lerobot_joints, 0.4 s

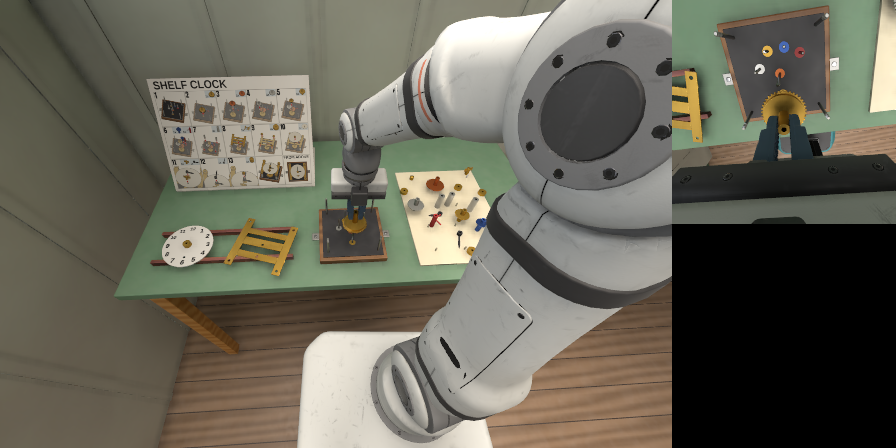R joints -17 1 129 0 50 17, 398 106 139, 0 0 -100, 1 -100 0, 12. Torso joints 410. Camera -2 151 625, 60 0 -80, 0 -100 0
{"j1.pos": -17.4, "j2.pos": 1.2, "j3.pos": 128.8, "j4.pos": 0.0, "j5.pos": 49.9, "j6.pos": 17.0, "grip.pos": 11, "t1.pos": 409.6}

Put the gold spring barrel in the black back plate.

{"j1.pos": -17.7, "j2.pos": 1.6, "j3.pos": 129.0, "j4.pos": 0.0, "j5.pos": 49.2, "j6.pos": 17.4, "grip.pos": 0, "t1.pos": 409.7}
